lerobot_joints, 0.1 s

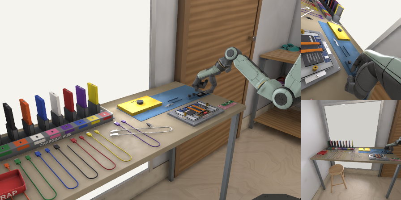R joints 56 11 107 23 -85 -33, 452 -384 842, 4 -2 -100, 95 -31 4, 6, tips 22 38 128, 24 74 131, 7 52 90, -13 49 79. Torso joints 619. Base. Camera 767 991 1388, -2 -92 -39, -100 1 1
{"j1.pos": 56.3, "j2.pos": 10.8, "j3.pos": 106.8, "j4.pos": 23.0, "j5.pos": -85.2, "j6.pos": -33.4, "grip.pos": 5, "thumb_x.pos": 22.4, "thumb_y.pos": 38.1, "thumb_z.pos": 128.4, "index_x.pos": 23.7, "index_y.pos": 74.0, "index_z.pos": 130.8, "middle_x.pos": 7.3, "middle_y.pos": 52.3, "middle_z.pos": 89.6, "ring_x.pos": -13.4, "ring_y.pos": 48.7, "ring_z.pos": 79.3, "t1.pos": 618.9, "forward.pos": 0.0, "left.pos": 0.0, "turn_left.pos": 0.0}

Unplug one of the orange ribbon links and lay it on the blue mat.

{"j1.pos": 55.2, "j2.pos": 11.2, "j3.pos": 106.5, "j4.pos": 27.0, "j5.pos": -88.6, "j6.pos": -39.6, "grip.pos": 5, "thumb_x.pos": 22.4, "thumb_y.pos": 38.2, "thumb_z.pos": 128.3, "index_x.pos": 23.2, "index_y.pos": 74.5, "index_z.pos": 130.9, "middle_x.pos": 7.1, "middle_y.pos": 52.3, "middle_z.pos": 89.7, "ring_x.pos": -13.6, "ring_y.pos": 48.7, "ring_z.pos": 78.7, "t1.pos": 618.9, "forward.pos": 0.0, "left.pos": 0.0, "turn_left.pos": 0.0}
